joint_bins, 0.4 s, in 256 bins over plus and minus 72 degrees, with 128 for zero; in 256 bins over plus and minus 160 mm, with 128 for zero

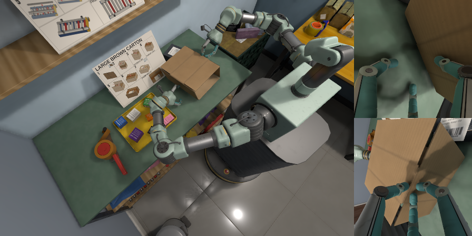R joints 86 27 -76 83 -91 80 -64, 560 7 989, -3 68 -73, 3 -73 -68, 18, tips 0 -19 146, 15 8 146, -14 9 146. L joints 64 70 -78 100 -72 51 -74, 503 276 855, 29 -71 -65, 24 -60 76, 81, tips 0 58 144, 38 -22 146, -38 -22 146. Torso joints 308. Base. Camera 10 579 1782, 35 -21 -91, -60 -80 -5

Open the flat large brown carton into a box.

135 113 118 124 119 132 139 35 128 130 128 128 128 128 128 128 128 133 139 133 121 134 149 110 135 128 119 131 124 130 128 131 130 128 128 128 128 128
